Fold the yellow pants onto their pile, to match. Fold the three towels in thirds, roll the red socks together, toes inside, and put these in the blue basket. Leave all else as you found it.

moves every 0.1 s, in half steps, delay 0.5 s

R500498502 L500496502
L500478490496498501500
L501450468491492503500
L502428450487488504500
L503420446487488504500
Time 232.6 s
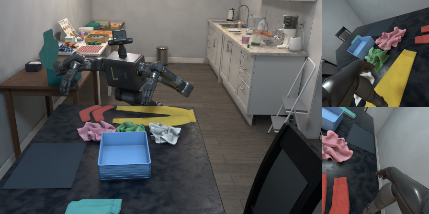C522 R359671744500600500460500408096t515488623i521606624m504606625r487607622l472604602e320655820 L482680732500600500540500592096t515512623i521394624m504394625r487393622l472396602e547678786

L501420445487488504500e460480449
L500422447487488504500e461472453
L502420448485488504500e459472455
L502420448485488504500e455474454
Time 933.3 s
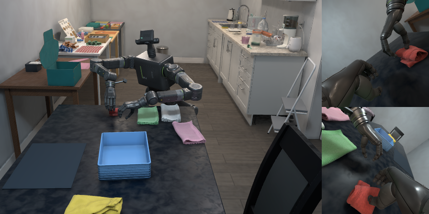C522 R424704754501600491513491401040t515519624i521574625m504574626r487575622l473577609e379655850 L444706724455589495588545511030t515476624i521431625m504431625r488431622l472429609e561671752

R499510518478500496500i500499500
R498518512476500498500t499500500i500501500
R498522510474500498500t500499500i500500501m500499500
R500522510474500496500t500501500i500499500m501500500r500496500l500496500
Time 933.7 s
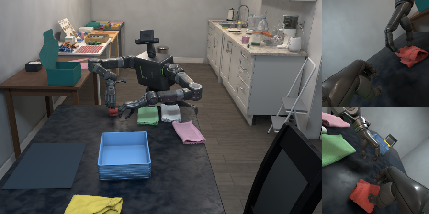C522 R424703759503598478513478403033t515524624i521571625m504572625r487570622l472571609e374657858 L444706724455589494588545511030t515476624i521431625m504431625r488431622l472429609e561671752

R500522512476500496500t501506499i500497500m500499500r500495500l500495500
R498516510480500497500t500501500i500499500r500497500l500498500
Rt500504500i500497500m500498500r500497500l500497500
Rt500502500r500497500
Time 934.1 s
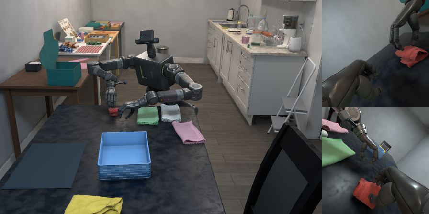C522 R424704762505593464512464408032t515524624i521571625m504572625r487572622l472573609e371665865 L444706724455589495588545511030t515476624i521431625m504431625r488431622l472429609e561671752

Rt500501500l500497500
Rm500499500r500497500l501497500
hold
Rt500499500
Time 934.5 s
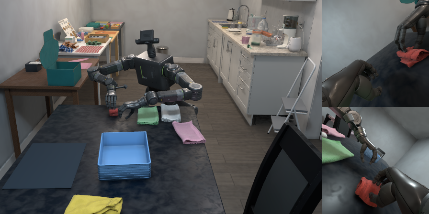C522 R424709763507586449511449415028t516528623i521569625m504571625r487568622l472569609e370679872 L444706724455589495588545511030t515476624i521431625m504431625r488431622l472429609e561671752

R500500500t500498501
R498500498
hold
R500498500m500499500r500499500l500499500
hold
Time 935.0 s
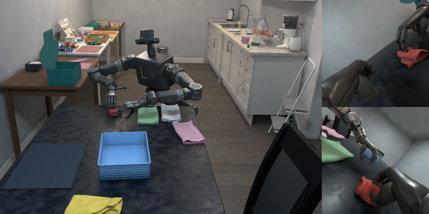C522 R423709763507585448511448415024t516529623i521567625m504569625r487563622l473565609e370680872 L444706724455589495588545511030t515476624i521431625m504431625r488431622l472429609e561671752

hold
R500500500506500501500
R500502500514500502500t499500500i500499500m500498500r500504500l500504500
R502504500518500503500t500503499m500499500r500500499l500501500
R502504500516500503500t500508498i500496499e500458478
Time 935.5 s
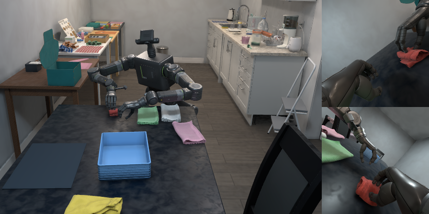C522 R423709762507585448511448415025t516528624i521567625m504568625r487563622l473565609e370680872 L444706724455589494588545511030t515476624i521431625m504431625r488431622l472429609e561671752

R500504502t501512497i500494498m500498499r500498500l500498500
R500500502500500500500t501511497i500493498m500497499
R500502502494498499500
R500500502492498499500t500505499m500498500r500499500l500499500
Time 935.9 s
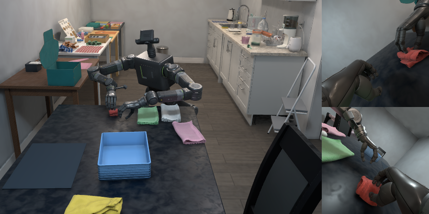C522 R423709762506588454512453412023t516529624i521567625m504567625r487564622l473566609e370677870 L444706724455589494588545511030t515476624i521431625m504431625r488431622l472429609e561671752

R500500502492500499500t500504499m500498500
R500500502492500499500t500504499i500496500r500499500l500499500
R500500502492500499500t500505499m500498500r500498500l500498500
R500500502490500500500i499495499m500498499
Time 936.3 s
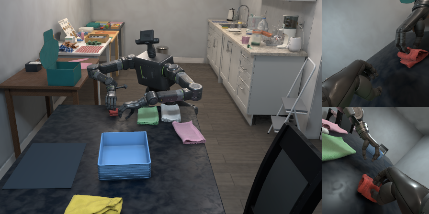C522 R424710762506591458512457410010t516539622i521562624m504565624r487563622l473565609e370672868 L444706724455589495588545511030t515476624i521431625m504431625r488431622l472429609e561671752

R500500502490500500500t501505498i499495498m500497499r500498500l500498500
R500500502492500499500t501506498i500494498m500497499r500498500l500498500
hold
Ri500495499
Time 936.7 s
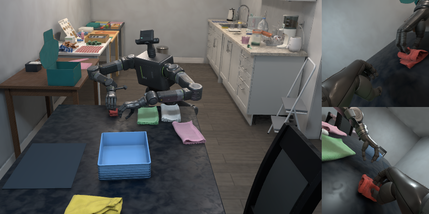C522 R424711762507588453512453413008t516540622i521562625m504564625r487562622l473564609e370676869 L444706724455589494588545511030t515476624i521431625m504431625r488431622l472429609e561671752

hold
hold
Rm500498500
Ri500494499
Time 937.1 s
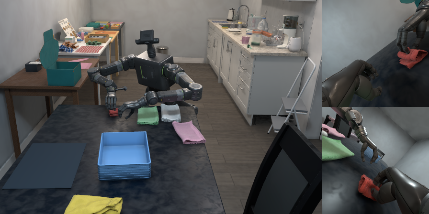C522 R423711762507585448512448416006t516541622i521561624m504563624r487559622l473561609e370680871 L444706724455589494588545511030t515476624i521431625m504431625r488431622l472429609e561671752

Ri500494498
Rm500497499r500499500l500499500
Rt500506498i499494498
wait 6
R500492500512500502500
R500486500524500504500
R500480500532500505500
R499482504532502503500t501507498
R499480504532502503500
R499482504532500505500r500499500
